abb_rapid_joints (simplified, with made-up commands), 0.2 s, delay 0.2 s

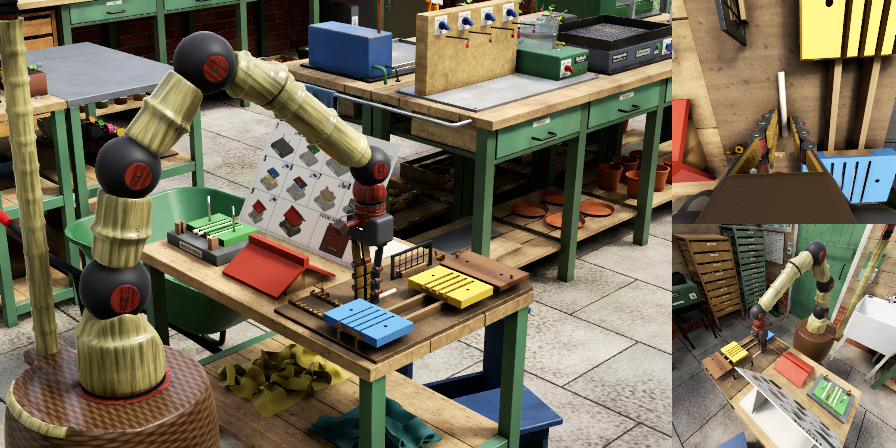R joints 13 11 20 100 0 49 -14, 550 -118 35, -1 0 -100, 2 -100 0, 20. Torso joints 55. Base. Camera -760 -1544 952, 60 71 -37, 76 -65 -1
MoveAbsJ [12.7,10.8,20.3,100.3,-0.3,48.6,-13.8], v10, fine, tool0;
g_MoveTo 20.0;
Set_torso [55.5];
Set_base [0.0,0.0,0.0];

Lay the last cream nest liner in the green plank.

MoveAbsJ [12.7,10.9,20.6,100.5,-0.3,48.0,-13.7], v10, fine, tool0;
g_MoveTo 9.1;
